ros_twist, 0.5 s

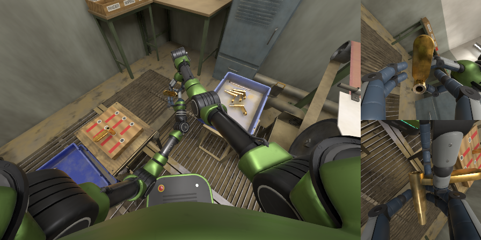R 710 -5 678, -25 43 -87, -24 84 49, 21, tips 0 -23 145, 12 14 147, -12 15 147. L 667 6 695, 94 33 -9, 26 -49 84, 51, tips 0 35 145, 12 -34 146, -12 -34 146. Base. Head -4 58. Camera 103 -5 1283, 53 -4 -85, -7 -100 0

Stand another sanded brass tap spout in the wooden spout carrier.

right_twist: {linear: {x: 0.000, y: 0.000, z: 0.000}, angular: {x: 0.00, y: 0.00, z: 0.00}}
right_gripper: {position: 0.006}
right_thumb: {thumb_x: 0.000, thumb_y: 0.000, thumb_z: 0.000}
right_index: {index_x: 0.000, index_y: 0.000, index_z: 0.000}
right_middle: {middle_x: 0.000, middle_y: 0.000, middle_z: 0.000}
left_twist: {linear: {x: 0.000, y: 0.000, z: 0.000}, angular: {x: 0.00, y: 0.00, z: 0.00}}
left_gripper: {position: 0.037}
left_thumb: {thumb_x: 0.000, thumb_y: -0.016, thumb_z: 0.000}
left_index: {index_x: 0.000, index_y: 0.015, index_z: 0.000}
left_middle: {middle_x: 0.000, middle_y: 0.013, middle_z: 0.000}
cmd_vel: {linear: {x: 0.000, y: 0.000}, angular: {z: 0.000}}
head: {pan: 0.00, tilt: 0.00}
